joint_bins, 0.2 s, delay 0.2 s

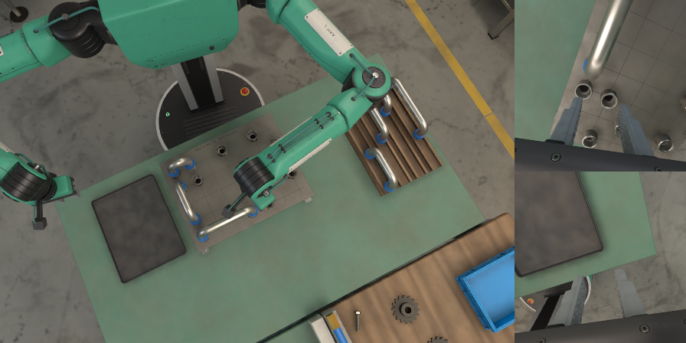R joints 83 85 -80 122 -89 93 -143, 432 -442 1038, -1 0 -100, 0 -100 0, 35. L joints 88 25 -81 95 88 -97 1, 591 61 1060, 0 -1 -100, -94 -35 0, 42. Torso joints 673. Base. Camera 770 20 2081, -23 6 -97, 30 95 -1

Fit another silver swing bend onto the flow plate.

129 128 128 128 129 129 128 82 125 152 131 147 129 127 143 98 126 128 128 128
